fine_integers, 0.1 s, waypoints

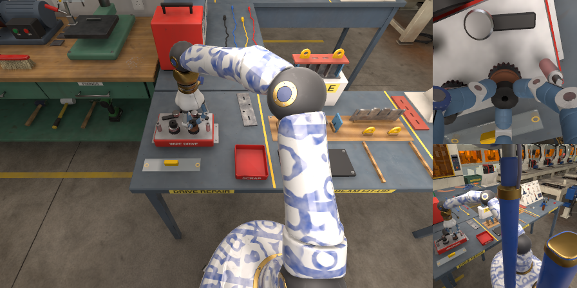R 506 332 957, 0 0 -100, -65 -76 0, 20, tips 0 -18 145, 15 9 145, -17 8 145. Base. Camera 13 163 1521, 58 10 -81, 17 -99 0
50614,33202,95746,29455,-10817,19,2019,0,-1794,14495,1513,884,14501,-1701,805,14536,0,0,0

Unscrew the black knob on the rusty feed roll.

50575,33252,95778,29504,-10647,-1,637,0,-99,13606,-678,-208,13108,806,-481,12937,0,34,2
